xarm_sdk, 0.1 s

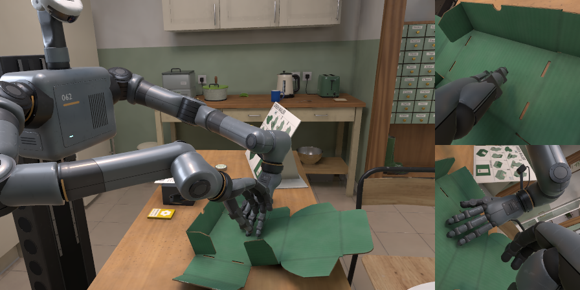R 668 -93 135, 45 18 -88, 12 96 25, 45, tips 17 16 124, 26 78 125, 6 78 125, -15 78 121. L 657 122 34, 18 35 -92, 37 84 39, 28, tips 58 -103 74, 33 -143 96, 6 -153 101, -22 -141 101. Base. Camera 829 -734 522, -34 89 -30, 94 35 -3
right.set_servo_cartesian([668.3, -93.1, 134.6, 163.8, 24.1, 166.0])
right.set_gripper_position(399)
right.move_thumb(16.8, 16.0, 124.0)
right.move_index(26.3, 77.7, 124.5)
right.move_middle(5.6, 77.5, 124.6)
right.move_ring(-15.3, 77.6, 121.4)
left.set_servo_cartesian([657.3, 121.5, 34.0, 156.8, 1.1, 155.9])
left.set_gripper_position(251)
left.move_thumb(57.6, -103.2, 73.8)
left.move_index(33.3, -142.9, 96.1)
left.move_middle(5.6, -153.2, 101.2)
left.move_ring(-21.5, -141.3, 101.0)
base.move(0.0, 0.0, 0.0)

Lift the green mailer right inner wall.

right.set_servo_cartesian([644.1, -138.1, 138.0, 162.3, 18.7, 170.0])
right.set_gripper_position(396)
right.move_thumb(16.8, 15.8, 124.0)
right.move_index(26.4, 77.5, 124.5)
right.move_middle(5.6, 77.8, 124.6)
right.move_ring(-15.6, 77.4, 121.4)
left.set_servo_cartesian([659.4, 128.5, 21.2, 152.1, -0.1, 156.7])
left.set_gripper_position(121)
left.move_thumb(58.5, -102.6, 74.3)
left.move_index(33.2, -142.8, 96.3)
left.move_middle(5.6, -133.2, 118.7)
left.move_ring(-21.5, -144.3, 96.9)
